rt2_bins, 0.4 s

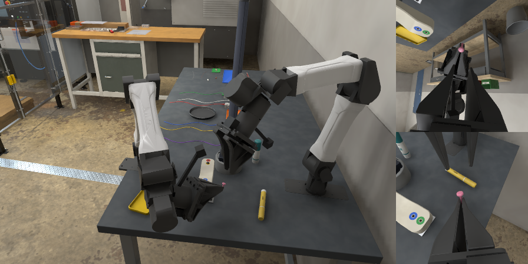R 263 -4 128, -46 73 -50, 76 62 21, 3. L 239 21 182, 50 -45 -74, 77 62 14, 23. Camera 832 52 643, -84 -17 -51, -20 98 0

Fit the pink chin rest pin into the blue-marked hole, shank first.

0 128 128 128 128 128 128 255 130 124 113 132 120 132 190
